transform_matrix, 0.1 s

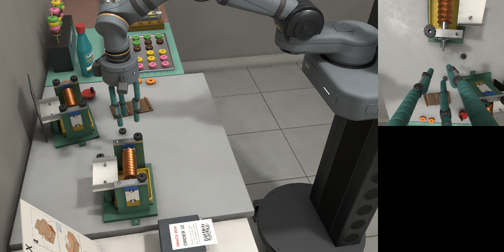R 690 -32 129, -1 0 -100, 70 72 -1, 42. Base. Camera 649 866 821, -12 -76 -64, -99 16 0
matrix: -0.716 0.698 -0.008 0.690 0.698 0.716 -0.003 -0.032 0.004 -0.007 -1.000 0.129; gripper: 0.042
base: 0.000 0.000 0.000

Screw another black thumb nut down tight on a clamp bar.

matrix: -0.902 0.432 -0.002 0.700 0.432 0.902 0.000 -0.063 0.001 -0.001 -1.000 0.104
